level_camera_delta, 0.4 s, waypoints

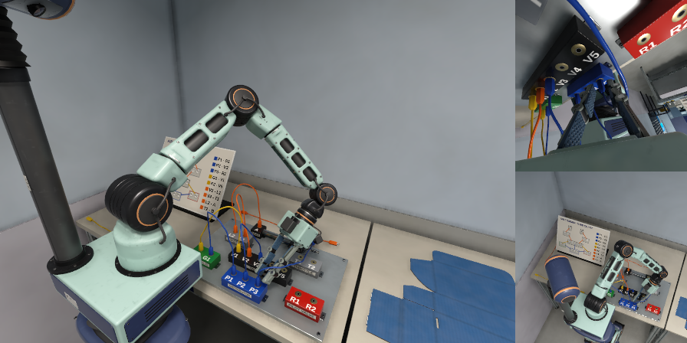R 35 539 535, -59 71 -39, 51 -4 -86, 28. Base. Camera 617, 1 39 92, 100 -2 0

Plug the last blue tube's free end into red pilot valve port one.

R549441538506495491500 B500500500
